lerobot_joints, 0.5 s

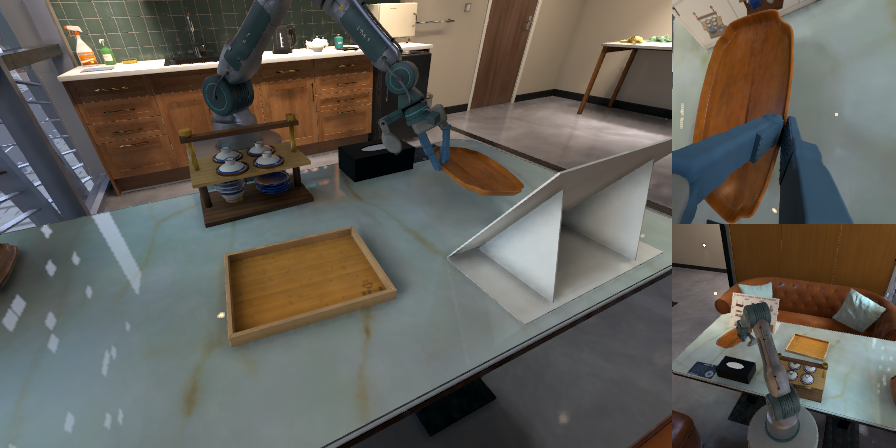R joints -21 37 96 -7 16 -107, 694 240 835, 49 15 -86, -60 -66 -45, 4. Torso joints 56. Base. Camera 1059 -513 1187, -60 57 -56, 71 71 -3
{"j1.pos": -20.6, "j2.pos": 37.3, "j3.pos": 96.2, "j4.pos": -7.0, "j5.pos": 15.9, "j6.pos": -107.0, "grip.pos": 4, "t1.pos": 56.0, "forward.pos": 0.0, "left.pos": 0.0, "turn_left.pos": 0.0}

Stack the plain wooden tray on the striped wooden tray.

{"j1.pos": -12.5, "j2.pos": 27.3, "j3.pos": 110.5, "j4.pos": -34.4, "j5.pos": 15.5, "j6.pos": -68.1, "grip.pos": 0, "t1.pos": 56.0, "forward.pos": 0.0, "left.pos": 0.0, "turn_left.pos": 0.0}
